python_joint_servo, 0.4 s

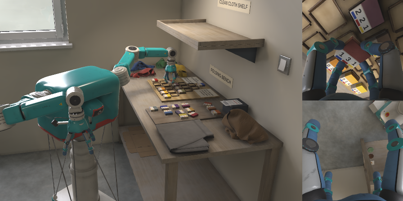R joints 87 81 -56 112 108 -102 -35, 418 -318 957, 0 1 -100, 0 100 1, 126, tips 0 -73 123, 72 0 123, 0 72 123, -72 0 123. L joints 100 144 -110 73 -77 87 14, 58 791 873, 1 0 -100, 38 92 0, 41, tips 0 27 123, 27 0 123, 0 -27 123, -27 0 123. Torso joints 298. Base. Camera 1366 -1002 1623, -59 71 -38, 77 64 1
right.servo_j([1.515, 1.407, -0.970, 1.958, 1.883, -1.777, -0.618])
right.gripper.move(0.126)
right.move_thumb(0.000, -0.073, 0.123)
right.move_index(0.072, 0.000, 0.123)
right.move_middle(0.000, 0.072, 0.123)
right.move_ring(-0.072, 0.000, 0.123)
left.servo_j([1.738, 2.509, -1.915, 1.273, -1.339, 1.517, 0.244])
left.gripper.move(0.041)
left.move_thumb(0.000, 0.027, 0.123)
left.move_index(0.027, 0.000, 0.123)
left.move_middle(0.000, -0.027, 0.123)
left.move_ring(-0.027, 0.000, 0.123)
torso.move(0.298)
base.move(0.000, 0.000, 0.000)

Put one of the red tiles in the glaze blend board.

right.servo_j([1.516, 1.407, -0.969, 1.958, 1.885, -1.779, -0.618])
left.servo_j([1.780, 2.507, -1.994, 1.045, -1.332, 1.519, -0.203])
left.gripper.move(0.026)
left.move_thumb(0.000, 0.017, 0.119)
left.move_index(0.012, 0.000, 0.118)
left.move_middle(0.000, -0.011, 0.117)
left.move_ring(-0.012, 0.000, 0.117)
torso.move(0.297)
